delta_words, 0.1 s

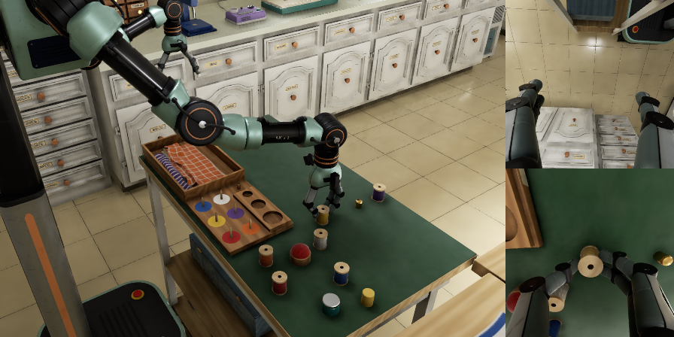R 165 786 970, 0 100 0, 84 0 54, 25, tips 0 -22 145, 12 20 147, -12 20 147. L -285 665 1606, 0 100 0, -84 0 -54, 126, tips 0 75 145, 12 -74 147, -12 -74 146. Base. Camera 827, -1 56 83, 100 2 0

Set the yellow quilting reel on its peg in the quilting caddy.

R right 0 close 15t500509497i500495498m500493498 Lt500500500i500500500m500500500 B500500500
